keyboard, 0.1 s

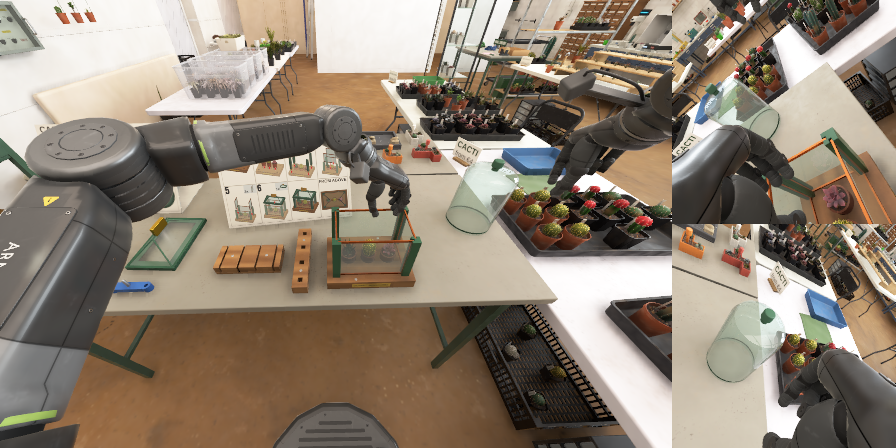R 412 237 355, 0 100 0, 47 0 88, 16, tips 15 25 124, 15 69 126, 6 43 74, -10 40 66, -22 39 60. L 114 334 391, 5 100 4, -99 6 -16, 31, tips 15 -24 125, 21 -70 125, 4 -70 125, -13 -70 122, -27 -72 109. Base. Head -1 40. Camera 537, 0 69 72, 100 0 0

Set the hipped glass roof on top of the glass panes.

L> a14 w2 q4 x1
